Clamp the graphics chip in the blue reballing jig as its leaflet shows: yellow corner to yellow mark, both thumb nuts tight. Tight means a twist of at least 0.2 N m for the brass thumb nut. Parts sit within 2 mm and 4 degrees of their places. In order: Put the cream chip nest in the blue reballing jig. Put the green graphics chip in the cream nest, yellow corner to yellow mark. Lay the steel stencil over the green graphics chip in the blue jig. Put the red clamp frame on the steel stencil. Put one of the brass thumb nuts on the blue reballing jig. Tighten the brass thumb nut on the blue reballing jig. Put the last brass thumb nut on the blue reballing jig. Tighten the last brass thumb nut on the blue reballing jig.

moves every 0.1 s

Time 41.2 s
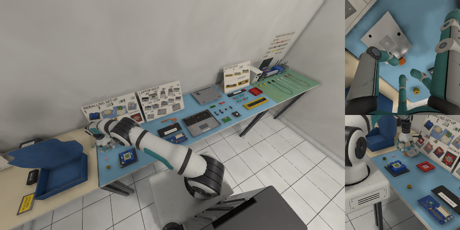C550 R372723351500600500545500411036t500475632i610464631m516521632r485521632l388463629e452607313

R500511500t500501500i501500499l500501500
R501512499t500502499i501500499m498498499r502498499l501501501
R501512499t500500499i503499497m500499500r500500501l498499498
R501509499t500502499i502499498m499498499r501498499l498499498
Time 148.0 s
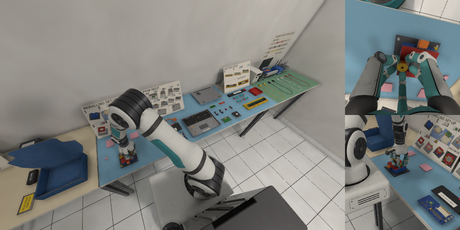C550 R420717334500600500405500531032t500476646i523492646m515519646r486519646l477492646e469568308

R501498500500448500500
R501499499500448500500
R501499499500448500500
R501499499501449500500t500499500
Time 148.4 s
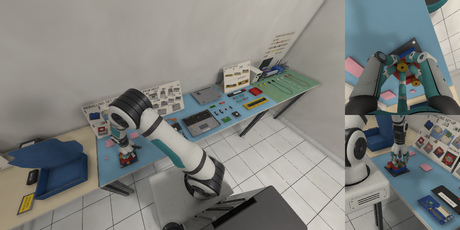C550 R420717334500600500417500444032t500476646i523492646m515519646r486519646l477492646e469568308

R501499500501449500500
R501499500500448500500
R502499500500448500500
R502499499500448500500
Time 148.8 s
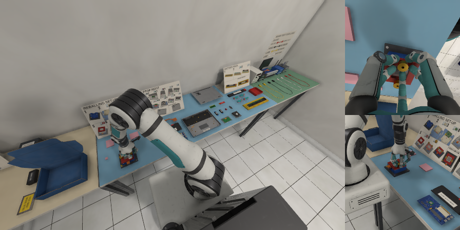C550 R420717334500600500482500402033t500475646i523492646m515519646r486519646l477492646e469568308

R501499499500448500500
R501499499500449500500
R501499500500452500500
R501498500500460501500
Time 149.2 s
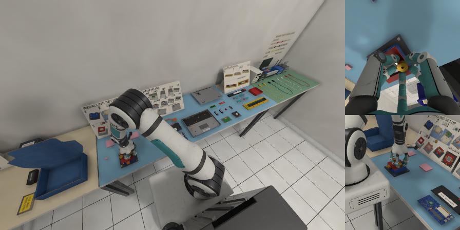C550 R420717334500600500549500413033t500475646i523492646m515519646r486519646l477492646e469568308

R501499500500471501500
R502499499501485500500
hold
hold
